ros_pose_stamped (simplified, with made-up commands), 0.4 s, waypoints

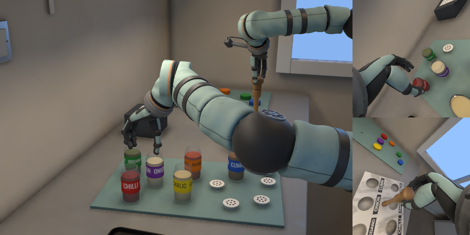R 624 -255 195, 0 0 -100, 7 -100 0, 30, tips 12 18 104, 21 61 105, 5 61 105. L 697 240 137, 0 0 -100, -100 0 0, 55, tips 12 -5 104, 20 -73 106, 5 -73 105. Base. Camera 162 933 530, 51 -79 -35, -84 -54 -1
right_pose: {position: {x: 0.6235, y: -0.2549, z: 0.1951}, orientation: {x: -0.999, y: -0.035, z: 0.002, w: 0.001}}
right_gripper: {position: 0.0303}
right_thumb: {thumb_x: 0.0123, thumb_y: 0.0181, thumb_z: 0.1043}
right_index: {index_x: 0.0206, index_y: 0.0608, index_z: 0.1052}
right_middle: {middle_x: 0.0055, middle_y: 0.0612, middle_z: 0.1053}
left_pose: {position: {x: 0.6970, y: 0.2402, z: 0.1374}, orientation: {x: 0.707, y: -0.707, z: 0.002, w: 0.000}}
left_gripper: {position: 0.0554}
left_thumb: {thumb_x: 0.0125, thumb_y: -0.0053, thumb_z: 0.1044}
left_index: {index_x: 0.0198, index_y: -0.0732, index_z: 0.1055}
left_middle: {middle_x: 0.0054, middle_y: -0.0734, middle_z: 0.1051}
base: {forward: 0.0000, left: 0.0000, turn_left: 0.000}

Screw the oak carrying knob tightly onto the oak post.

right_pose: {position: {x: 0.6233, y: -0.2550, z: 0.1952}, orientation: {x: -0.999, y: -0.051, z: 0.002, w: 0.000}}
right_gripper: {position: 0.0316}
right_thumb: {thumb_x: 0.0124, thumb_y: 0.0170, thumb_z: 0.1044}
right_index: {index_x: 0.0207, index_y: 0.0620, index_z: 0.1054}
right_middle: {middle_x: 0.0055, middle_y: 0.0628, middle_z: 0.1054}
left_pose: {position: {x: 0.6970, y: 0.2404, z: 0.1374}, orientation: {x: 0.707, y: -0.707, z: 0.002, w: 0.000}}
left_gripper: {position: 0.0550}
left_thumb: {thumb_x: 0.0123, thumb_y: -0.0053, thumb_z: 0.1040}
left_index: {index_x: 0.0197, index_y: -0.0726, index_z: 0.1051}
left_middle: {middle_x: 0.0054, middle_y: -0.0736, middle_z: 0.1051}
base: {forward: 0.0000, left: 0.0001, turn_left: 0.000}
